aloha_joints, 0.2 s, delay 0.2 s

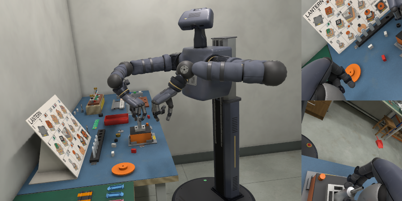R joints 88 17 -92 81 124 -77 -75, 462 32 119, 1 -1 -100, -70 71 -1, 12, tips 14 34 124, 24 62 125, 7 60 125, -10 40 59, -21 40 53. L joints 120 83 -112 127 84 -59 23, 450 291 191, 0 -1 -100, -91 42 -1, 15, tips 15 -26 125, 15 -68 125, 6 -43 74, -10 -40 66, -21 -39 60. Torso joints 638. Base. Camera 904 1241 555, -38 -89 -26, -91 41 -9
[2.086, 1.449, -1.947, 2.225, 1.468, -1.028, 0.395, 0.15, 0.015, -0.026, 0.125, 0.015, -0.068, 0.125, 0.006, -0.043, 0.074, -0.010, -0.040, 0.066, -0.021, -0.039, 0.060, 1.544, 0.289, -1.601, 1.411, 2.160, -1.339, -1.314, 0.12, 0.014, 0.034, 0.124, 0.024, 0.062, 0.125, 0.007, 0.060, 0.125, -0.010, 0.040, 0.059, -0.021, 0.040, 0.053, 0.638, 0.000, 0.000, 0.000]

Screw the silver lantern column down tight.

[2.086, 1.450, -1.948, 2.222, 1.469, -1.027, 0.391, 0.15, 0.015, -0.026, 0.124, 0.015, -0.067, 0.125, 0.006, -0.043, 0.074, -0.010, -0.041, 0.065, -0.021, -0.039, 0.060, 1.696, 0.469, -1.800, 1.773, 1.895, -0.778, -0.423, 0.00, 0.017, 0.050, 0.119, 0.022, 0.054, 0.123, 0.005, 0.054, 0.122, -0.010, 0.041, 0.057, -0.021, 0.041, 0.051, 0.638, 0.000, 0.000, 0.000]
